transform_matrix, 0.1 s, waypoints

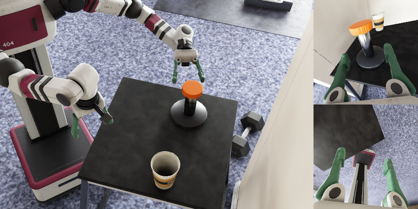R 523 77 954, 0 0 -100, 0 -100 0, 100. L 441 493 881, 88 -44 -20, -45 -89 -2, 90. Camera 1188 -102 1857, -55 34 -77, 50 87 2
right matrix: 1.000 -0.001 -0.004 0.523 -0.001 -1.000 0.001 0.077 -0.004 -0.001 -1.000 0.954; gripper: 0.100
left matrix: 0.170 -0.450 0.877 0.441 -0.110 -0.893 -0.437 0.493 0.979 -0.022 -0.202 0.881; gripper: 0.090

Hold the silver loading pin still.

right matrix: 1.000 0.000 -0.004 0.522 0.000 -1.000 0.001 0.077 -0.004 -0.001 -1.000 0.954
left matrix: 0.160 -0.426 0.890 0.447 -0.078 -0.905 -0.419 0.497 0.984 -0.002 -0.177 0.882
